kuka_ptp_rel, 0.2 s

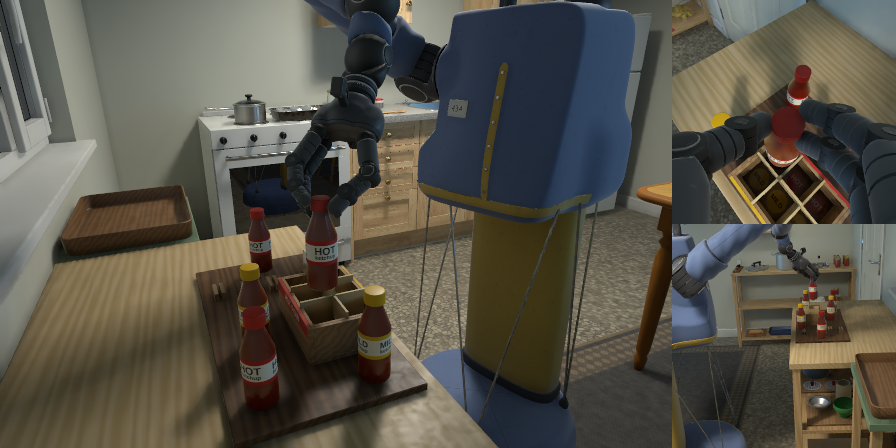R joints 128 13 -115 122 -50 -22 -102, 744 152 253, 63 33 -70, 47 -88 1, 20, tips 0 -21 176, 15 22 178, -15 21 178. Torso joints 588. Base. Camera 1108 639 443, -58 -74 -35, -78 63 -3

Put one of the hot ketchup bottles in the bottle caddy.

PTP_REL {A1 -0.08, A2 -0.12, A3 -0.02, A4 -0.04, A5 -0.01, A6 -0.09, A7 0.05}
GRIP(4.8)
